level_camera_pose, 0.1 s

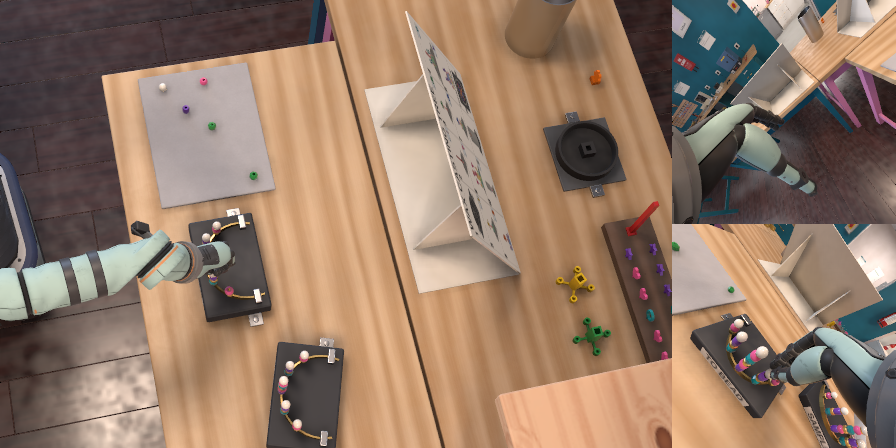R -38 1770 636, 0 100 0, 91 0 41, 0, tips 13 35 105, 20 43 106, 5 43 106. L -310 1559 1345, 0 100 0, -94 0 -34, 81, tips 13 10 103, 18 -89 104, 3 -90 105. Base. Camera 1874, 9 92 38, 100 -9 0
R491943409500600500591500541000t500500500i500500500m500500500 L423890586500600500406500466081t500500500i500500500m500500500 B500500500

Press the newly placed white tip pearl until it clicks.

R490944409500600500591500541000t501513495i498493497m500494496
